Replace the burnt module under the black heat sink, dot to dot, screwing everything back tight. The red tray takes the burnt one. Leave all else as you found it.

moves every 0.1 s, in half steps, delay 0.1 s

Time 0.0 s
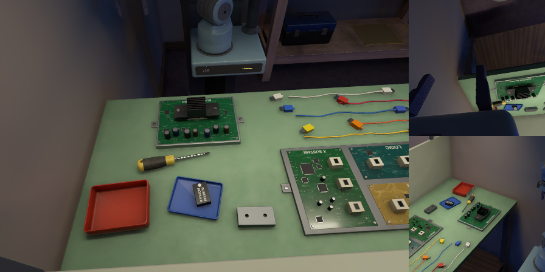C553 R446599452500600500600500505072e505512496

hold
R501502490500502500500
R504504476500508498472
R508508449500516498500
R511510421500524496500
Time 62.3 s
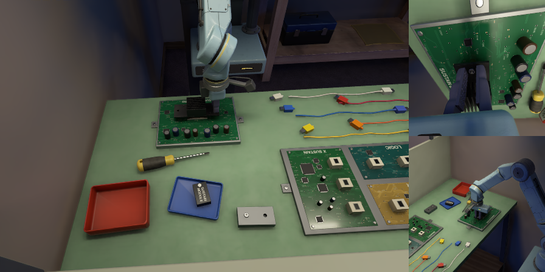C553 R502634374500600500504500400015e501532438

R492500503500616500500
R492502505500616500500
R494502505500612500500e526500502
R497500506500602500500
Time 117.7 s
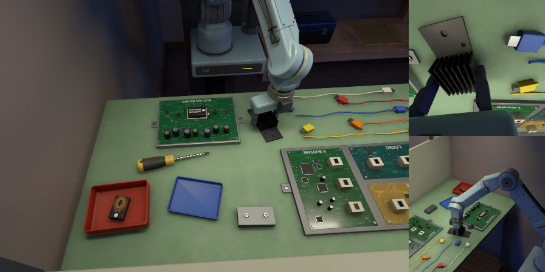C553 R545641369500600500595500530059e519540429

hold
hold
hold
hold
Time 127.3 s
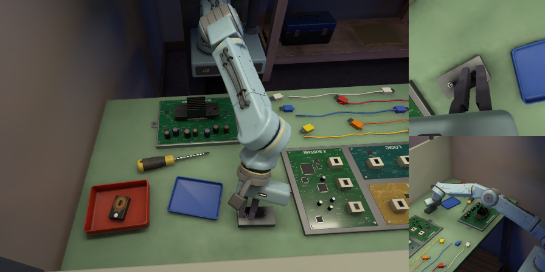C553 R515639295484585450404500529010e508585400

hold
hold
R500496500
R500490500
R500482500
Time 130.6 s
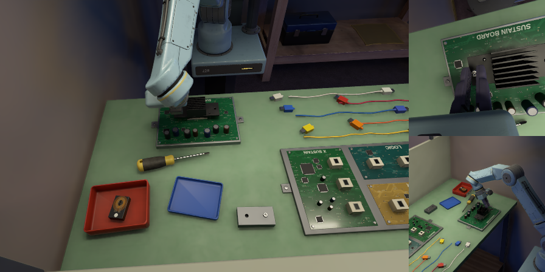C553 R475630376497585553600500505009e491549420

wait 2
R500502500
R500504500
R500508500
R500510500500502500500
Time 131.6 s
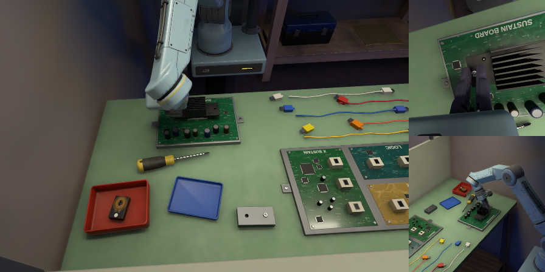C553 R475632376500585553600500500009e489551420

R502504498500554498500
R502504498500562498500
R502504496500566500500
R502502496500568500500
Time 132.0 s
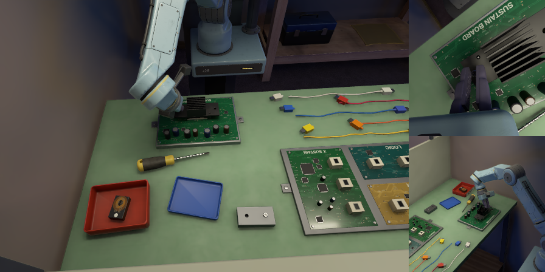C553 R475633375521585549592499461009e485551420

R500504496500570500500
R500504496500570500500
R500504496500568500500
R500504496500564500500
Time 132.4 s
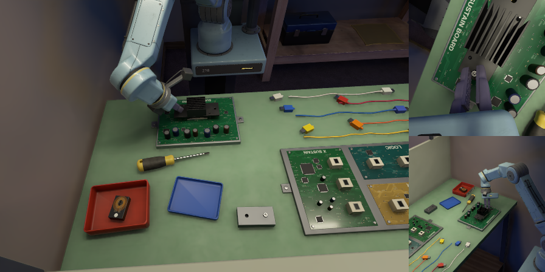C553 R476633374543585532561499420009e482549423

R498504496502552500500
R498504498500538500500
R498504498500518500500
hold
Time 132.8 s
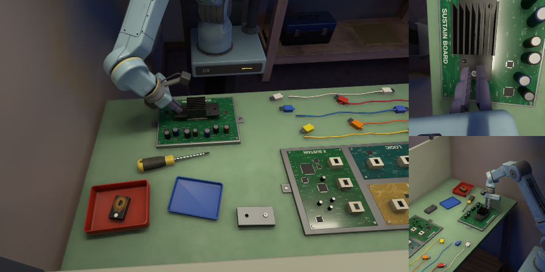C553 R475633374552585513524500403009e482545427

R500504500500500502500
hold
hold
hold
R500502500500498500510
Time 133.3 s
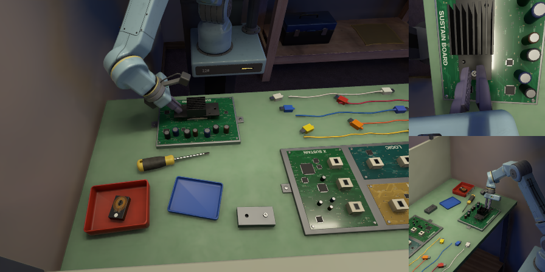C553 R475633374552585511521500402009e483544427

R500502500500498500506
hold
hold
R500500500500496502500
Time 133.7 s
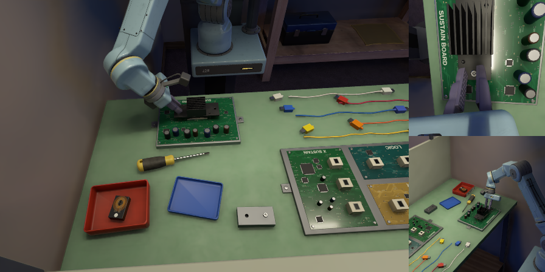C553 R475633374552584512522500402015e483544427

R500500500497482508500
R502500498493462517500
R504500500488436525500
R502502502481414530500
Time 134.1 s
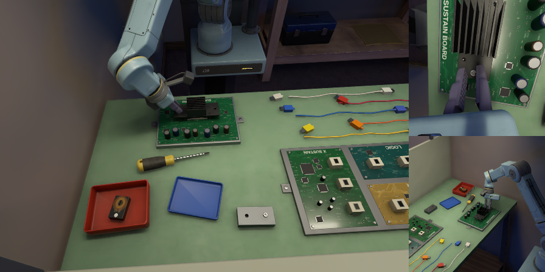C553 R475634373541589519542500409015e484544426

R500502504476406528500
R501502506474406522500
R500500504473406514500
R500500504475406508500
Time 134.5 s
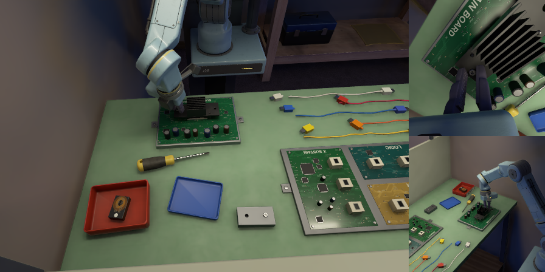C553 R476634374509598519591499458015e492540429

R498500504478404504500
R499500506480406500500
R498500504484406497500
R498500504490408497500
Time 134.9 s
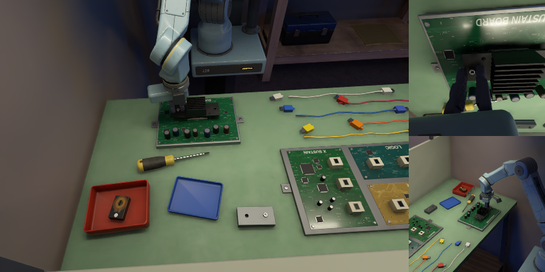C553 R476634375499600505596499529015e490534436

R496500502494426497500
R494500501498452498485
R496500498500494500500
R500500496500538500500
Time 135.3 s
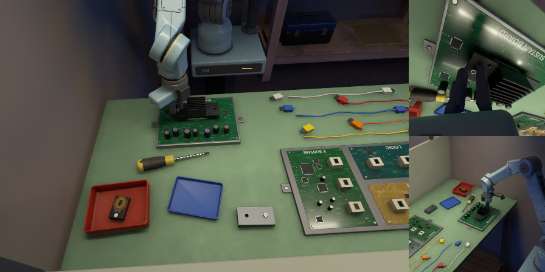C553 R475634375500600501573500569012e485533440

R502500496498576500500
R501500494498600500500
R501500494500610500500
R499500494500616500500
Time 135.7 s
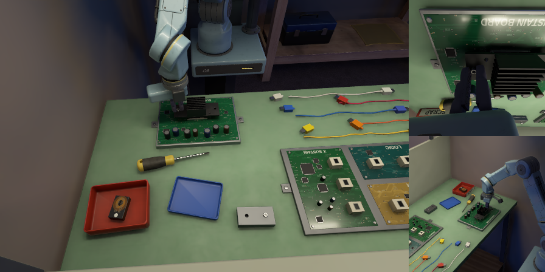C553 R475634375500600500599500516009e489533439

R497500494500612500500
R497500494500614500500
R495500494500614500500
R496500496500614500500
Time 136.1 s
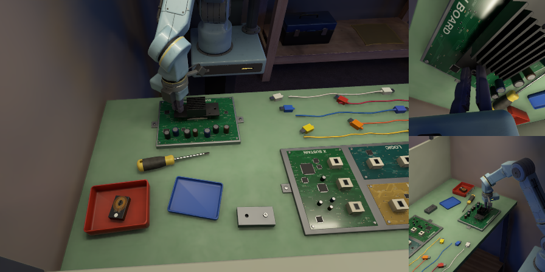C553 R475634374500600500576500436009e497533436

R494500497500612500500
R494500499500614500500
R494500499500612500500
R494500501500614500500
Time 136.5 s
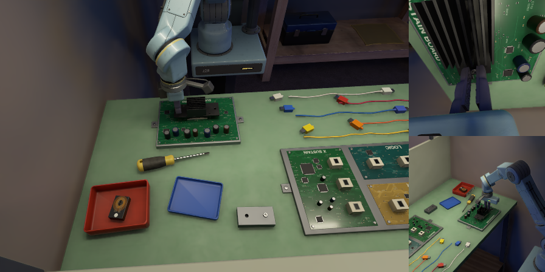C553 R474634373500600500502500400009e504535433

R494500503500612500500
R494500503500614500500
R494500505500612500500
R496500504500614500500
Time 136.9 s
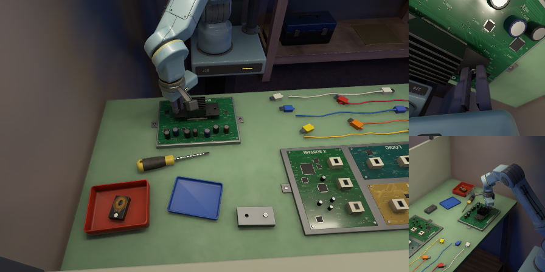C553 R473634374500600500427500432009e512538430

R497500506500614500500
R499500506500612500500
R499500506500614500500
R501500506500608500500
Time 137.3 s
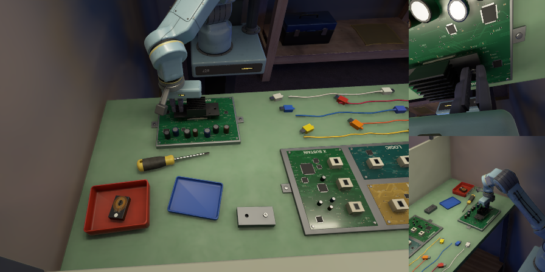C553 R473634374500600500401500511009e522542427

R500500504500588500500
R502500502500558500500
R500500502500530500500
hold
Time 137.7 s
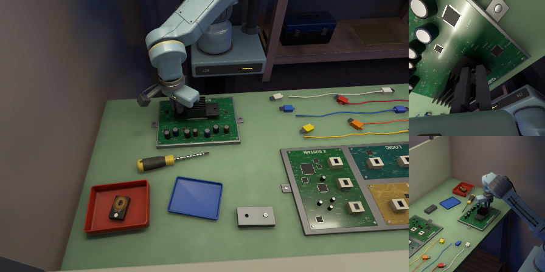C553 R473634375500600500423500563009e530548424

hold
R498500502500478500510
R494500501500452500506
R494498499500420500500
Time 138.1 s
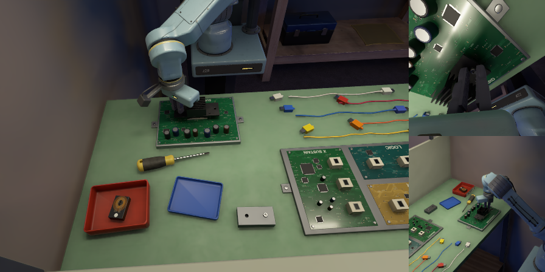C553 R472634375500600500417500555017e530547424

R497500494500396500500
R499498492500384500500
R501500492500384500500
R503500494500384500500
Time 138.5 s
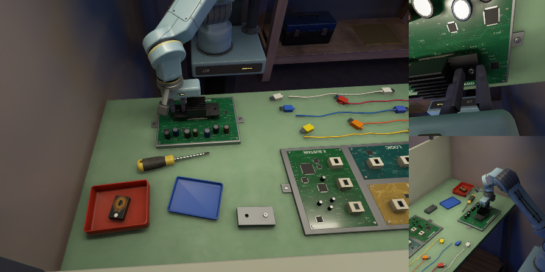C553 R472634374500600500402500481017e520542427

R503500494500382500500
R504498496500384500500
R506500495500382500500
R508500497500384500500
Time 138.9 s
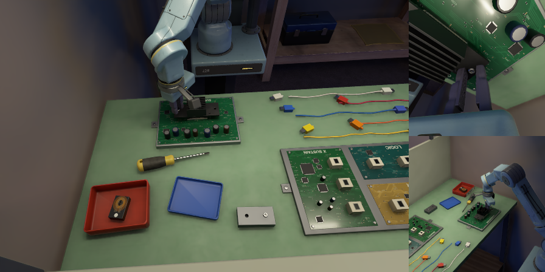C553 R473634373500600500453500412015e511537430

R508500499500384500500
R506500501500384500500
R506500501500384500500
R506500503500386500500
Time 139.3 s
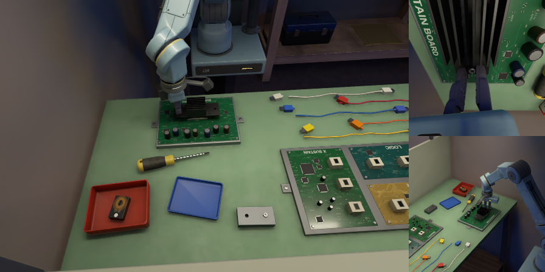C553 R474634373500600500538500408015e503535433

R507500505500384500500
R505500508500384500500
R503500508500384500500
R501500508500384500500
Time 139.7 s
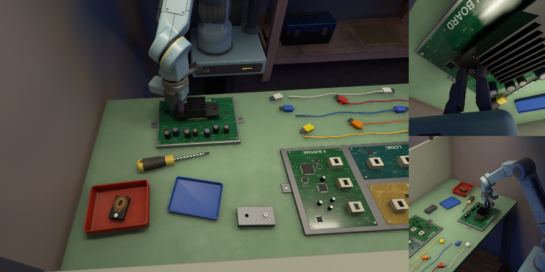C553 R476634374500600501596500471015e495533436

R499500506500386500500
R499500506500384500500
R497500506500384500500
R495500507500386500500
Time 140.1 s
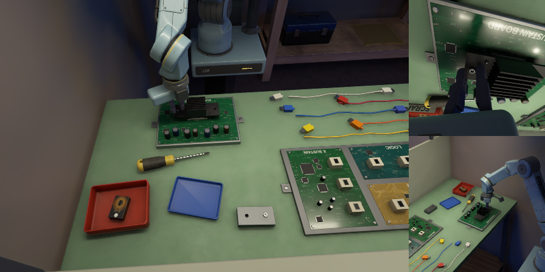C553 R476634375500600501583499555015e488533439

R494500505500388500500
R494502503500388498500
R492502503500388498500
R492500501500388500500
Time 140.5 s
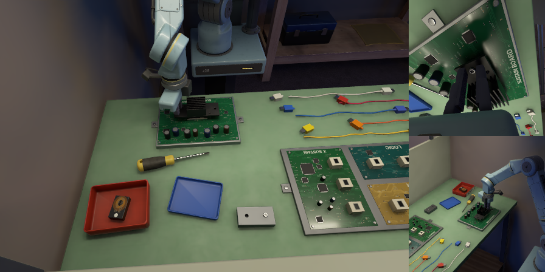C553 R474634376500600501514499599015e480533441

R494500499500390500500
R496500496500406500500
R498500496500432498485
R502500496500474498500
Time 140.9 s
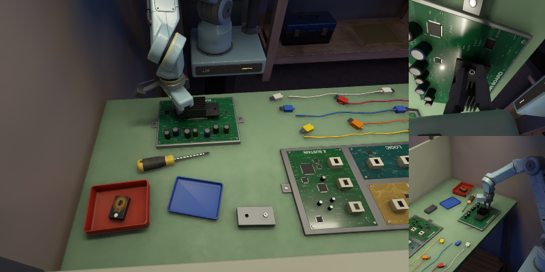C553 R473634376500600500443500582015e473535442

R502502498500522500500
R502500500500566500500
R502500500500596500500
R504500500500606502500
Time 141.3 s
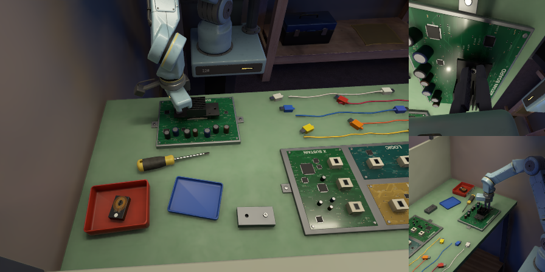C553 R474634376501600500466500594009e474535442

R504500500500610502500
R504500500500614502500
R502500498500610500500
R502500498500610500500
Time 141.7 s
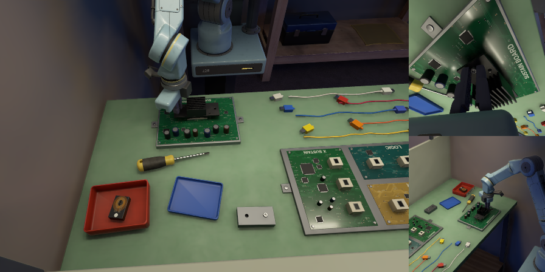C553 R475634375501600500547499588009e481533440

R502500496500612502500
R502500496500616502500
R500500496500616500500
R500500496500616500500
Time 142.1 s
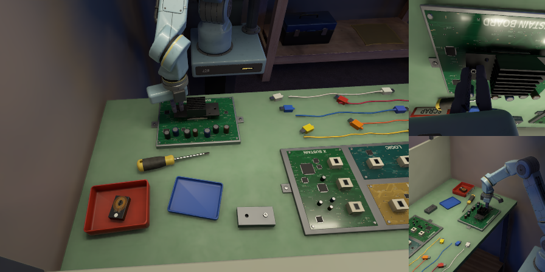C553 R475634375500600500598500522009e489533438

R498500496502618500500
R498500496502616500500
R496500496500618500500
R496500496500616500500
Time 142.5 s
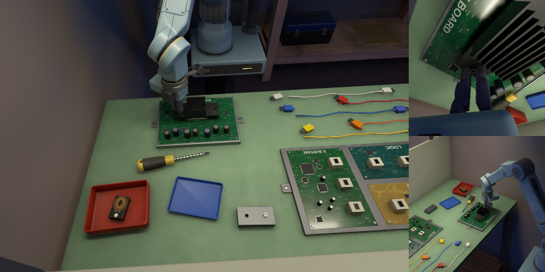C553 R475634374500600500578500438009e497534436

R496500498500614500500
R496500498500614500500
R496500500502616500500
R494500501502618500500
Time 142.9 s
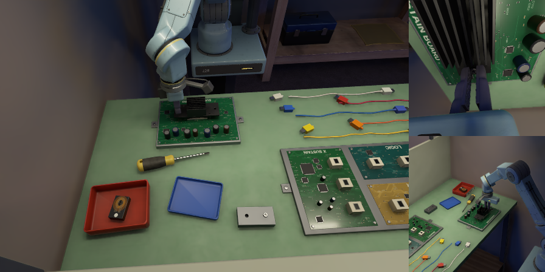C553 R474634373500600500503500400009e504535433

R496500502500618500500
R496500502500618500500
R496502502500616500500
R496502504500616500500
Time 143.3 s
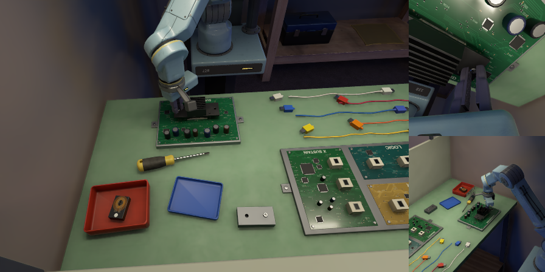C553 R473634374500600500424500435009e513538430

R498502504500616500500
R498502504500618500500
R500502504500616500500e543528484
R500500504500602502500
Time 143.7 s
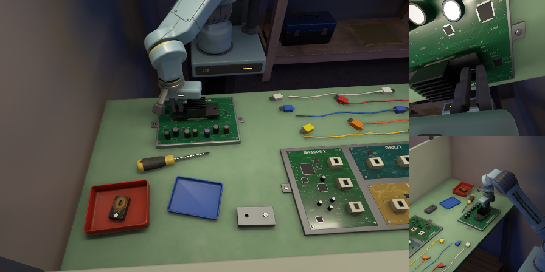C553 R473634375500600500402500519009e523543426

R500500502500576502500
R500500500500550500500
R500500500500524500500
hold
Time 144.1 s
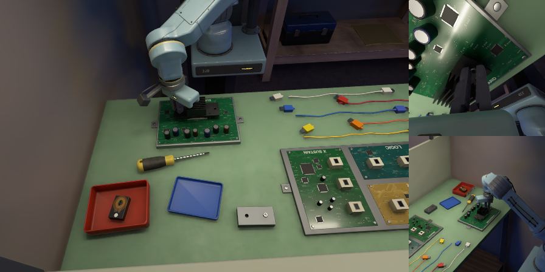C553 R473634375500600500423500564009e530548424

hold
R496500500500476500510
R494500501500450500506
R494500499500420500500
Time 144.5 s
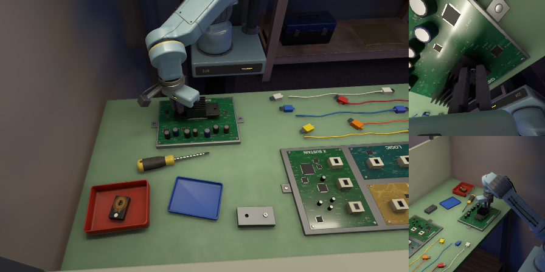C553 R472634375500600500417500555015e529548424

R497500494500396500500
R499500492500386500500
R501500492500384500500
R501498494500382500500
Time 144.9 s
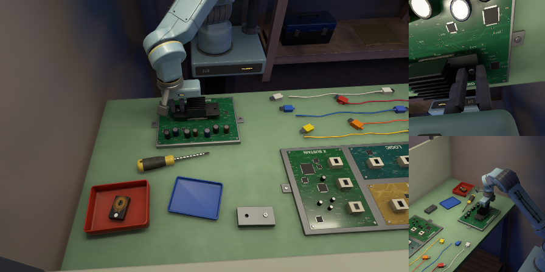C553 R472634374500600500402500481015e521542427

R504498496500386500500
R506500495500384500500
R506500495500382500500
R506500497500384500500
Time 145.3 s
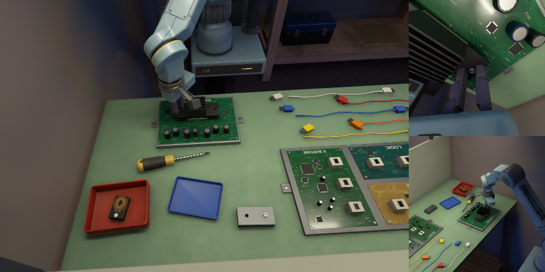C553 R473634373500600500453500412015e511538431

R508500497500384500500
R508500501500384500500
R506500501500384500500
R506500503500384500500
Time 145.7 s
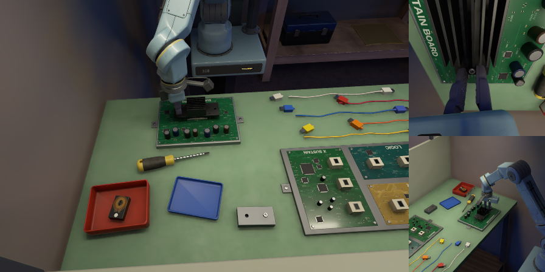C553 R474634373500600500538500408015e503535433

R507500505502386500500
R505500508500386500500
R503500508500384500500
R501500508500382500500
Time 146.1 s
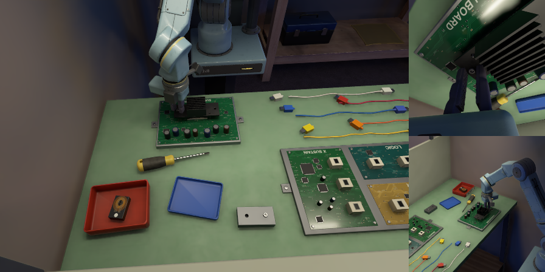C553 R476634374500600500596500471015e495534436

R499500506500384500500
R497500506500384500500
R497500506500386500500
R497500506500386500500
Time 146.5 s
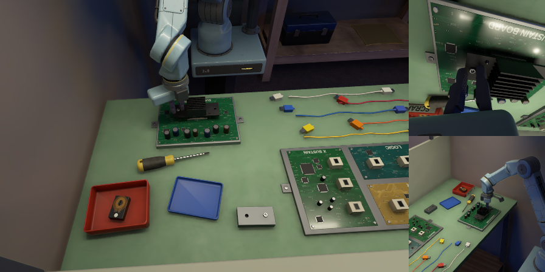C553 R475634375500600501583500556015e488533439

R494500505500390500500
R492502503500388498500
R492502503500390498500
R494500501500390500500
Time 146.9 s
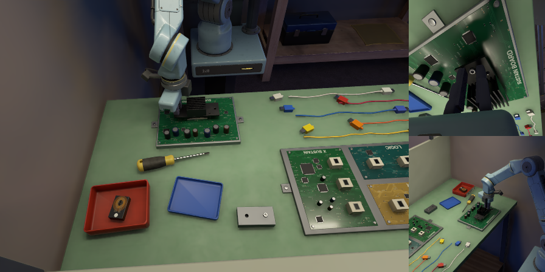C553 R474634376500600501513499599015e480534441

R494500499500392500500
R496502496500406500500
R498500496500430498485
R502498496500476498500
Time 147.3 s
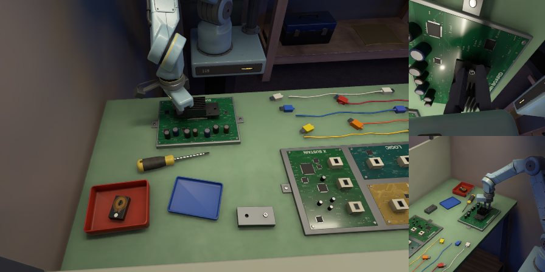C553 R473634376500600500443500582015e473536442

R502500498500524500500
R502502500500564502500
R502502500500594500500
R502502500500608500500
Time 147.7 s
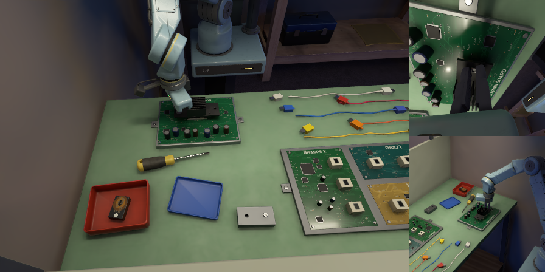C553 R474634375500600500465500594009e474535442

R502502500500612500500
R502502500500610502500
R502502498500610502500
R502502498500614500500
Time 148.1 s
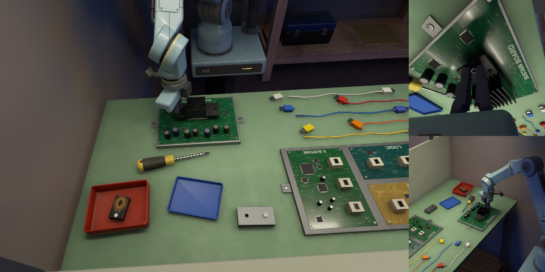C553 R475634375501600500546500589008e481534441

R502502498500616500500
R502502496502614500500
R500502496502616500500
R500502496502618500500
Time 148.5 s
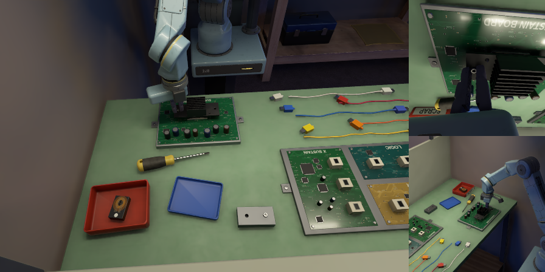C553 R475634375501600500597499522008e489533439

R498502496502618500500
R498502496502616500500
R498502496500618500500
R496502496500618500500
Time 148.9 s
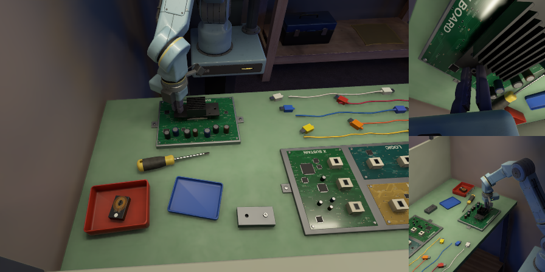C553 R475634374500600500579500438008e496534436

R496502498502616500500
R496502498502618500500
R496502498500618500500
R496502500500616500500
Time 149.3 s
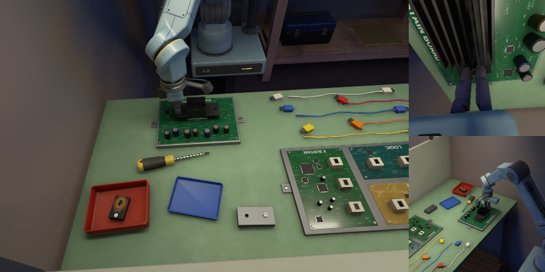C553 R474634373500600500502500400008e504535433

R496502500500618500500
R496502502500614500500
R496502502500616500500e537514485
R498502502500616500500
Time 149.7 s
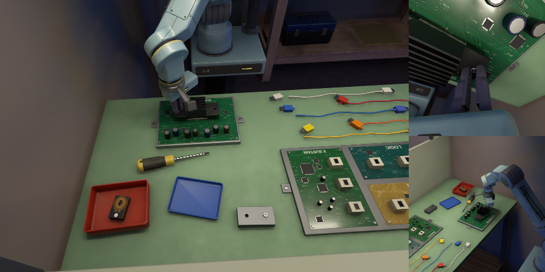C553 R473634374500600500424500435008e513538430

R498502502500616500500
R498502504500616500500
R500502504500618500500
R500502502500604500500
